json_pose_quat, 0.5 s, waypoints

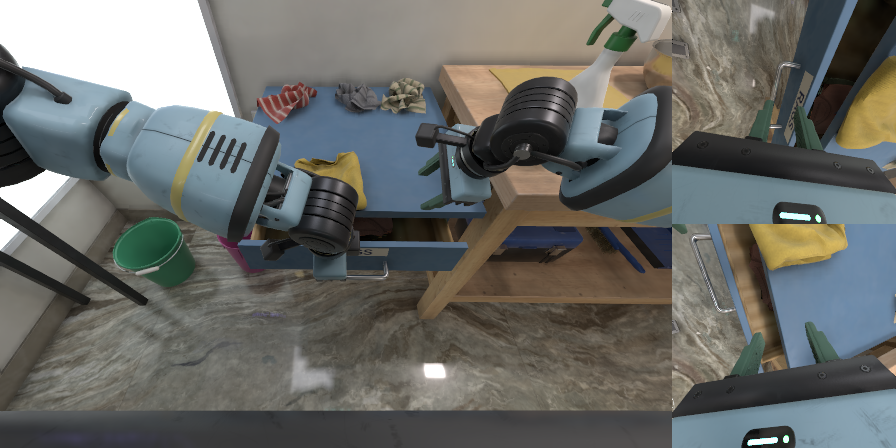R 562 -171 225, 42 23 -88, 90 -1 43, 58. L 463 4 136, 29 -4 -96, 96 0 29, 30. Base. Head 0 52. Camera 207 0 568, 62 0 -79, 0 -100 0
{"right": {"position": [0.562, -0.171, 0.225], "rotation": [0.075, 0.670, 0.701, 0.233], "gripper": 0.058}, "left": {"position": [0.463, 0.004, 0.136], "rotation": [0.120, 0.701, 0.698, 0.089], "gripper": 0.030}, "base": [0.000, 0.000, 0.000], "head": [0.000, 0.906]}

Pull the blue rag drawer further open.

{"right": {"position": [0.563, -0.178, 0.222], "rotation": [0.092, 0.664, 0.698, 0.249]}, "left": {"position": [0.453, -0.005, 0.107], "rotation": [0.123, 0.697, 0.697, 0.118]}}
